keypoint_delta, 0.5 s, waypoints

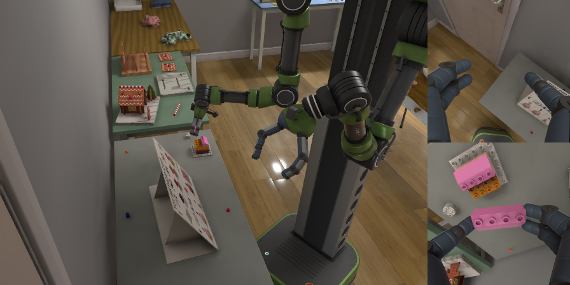R -83 959 1411, -23 97 -3, -14 -7 -99, 57, tips 0 -37 138, 12 37 139, -12 37 140. L 139 536 652, -51 71 -49, -73 -6 68, 71, tips 0 44 145, 12 -44 146, -12 -44 146. Base. Camera 1843, 0 59 81, 100 0 0

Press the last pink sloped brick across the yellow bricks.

R484533516529501492571510521t500526491i500476493m500476493 L500500501503500497496499503t500500500i500500500m500500500 B500500500
